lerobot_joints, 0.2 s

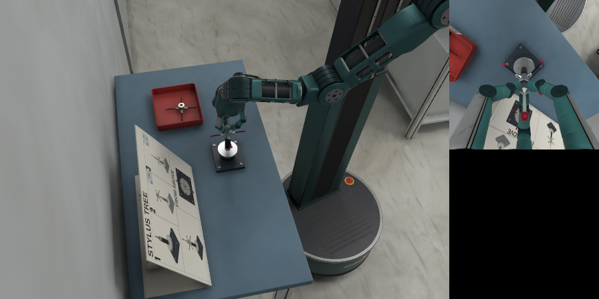R joints 104 41 66 -39 -97 -108, -113 -491 172, 1 0 -100, 100 -8 1, 10, tips 0 -13 151, 12 7 151, -12 7 152. Torso joints 823. Base. Camera 664 -918 1254, -52 28 -81, 46 89 1
{"j1.pos": 104.1, "j2.pos": 40.8, "j3.pos": 65.8, "j4.pos": -39.2, "j5.pos": -96.7, "j6.pos": -107.7, "grip.pos": 7, "thumb_x.pos": 0.0, "thumb_y.pos": -13.3, "thumb_z.pos": 151.2, "index_x.pos": 11.9, "index_y.pos": 6.9, "index_z.pos": 151.0, "middle_x.pos": -11.5, "middle_y.pos": 6.7, "middle_z.pos": 151.5, "t1.pos": 822.8, "forward.pos": 0.0, "left.pos": 0.0, "turn_left.pos": 0.0}

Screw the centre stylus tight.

{"j1.pos": 104.2, "j2.pos": 48.6, "j3.pos": 50.4, "j4.pos": -39.7, "j5.pos": -108.1, "j6.pos": -81.9, "grip.pos": 0, "thumb_x.pos": 0.0, "thumb_y.pos": -1.4, "thumb_z.pos": 145.2, "index_x.pos": -2.1, "index_y.pos": -2.1, "index_z.pos": 142.5, "middle_x.pos": 4.4, "middle_y.pos": -2.8, "middle_z.pos": 142.1, "t1.pos": 822.8, "forward.pos": 0.1, "left.pos": 0.0, "turn_left.pos": 0.0}
